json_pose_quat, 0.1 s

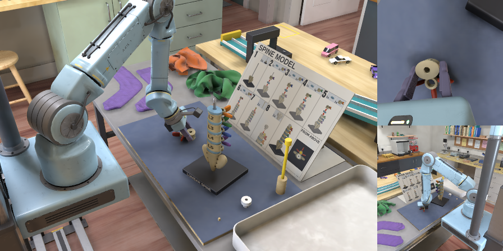R 488 104 30, 43 -29 -86, -56 -83 0, 41. Base. Camera -48 -874 871, 39 72 -58, 87 -49 -2
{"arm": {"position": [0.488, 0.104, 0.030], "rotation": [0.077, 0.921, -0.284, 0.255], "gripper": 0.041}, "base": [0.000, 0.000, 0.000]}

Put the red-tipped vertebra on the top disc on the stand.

{"arm": {"position": [0.487, 0.104, 0.036], "rotation": [0.077, 0.921, -0.286, 0.255], "gripper": 0.032}}
